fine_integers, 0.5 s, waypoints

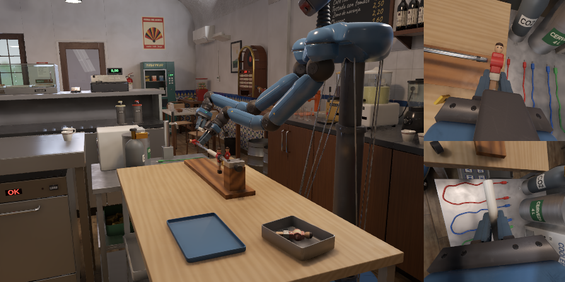R 684 -365 153, 26 50 -82, 79 38 49, 18. L 639 -123 113, 65 31 -69, 43 -90 0, 23. Base. Camera 389 1727 483, 10 -98 -19, -99 -10 -2
68398,-36524,15308,-14657,-25940,-9300,1785,63926,-12277,11317,-26708,-6061,-11383,2300,0,0,0

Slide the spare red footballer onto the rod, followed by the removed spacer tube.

68380,-36492,15342,-14655,-25944,-9307,0,62101,-8417,11260,-26597,-6135,-11437,0,-20,2,0
